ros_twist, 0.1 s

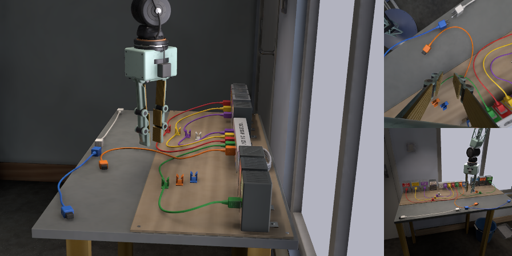R 645 313 894, 1 1 -100, 65 76 1, 36. Base. Camera 820 -1160 1330, -4 96 -27, 100 5 3

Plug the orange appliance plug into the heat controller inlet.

twist: {linear: {x: -0.193, y: -0.013, z: -0.023}, angular: {x: -0.03, y: 0.03, z: -0.73}}
gripper: {position: 0.036}
cmd_vel: {linear: {x: 0.000, y: 0.000}, angular: {z: 0.00}}
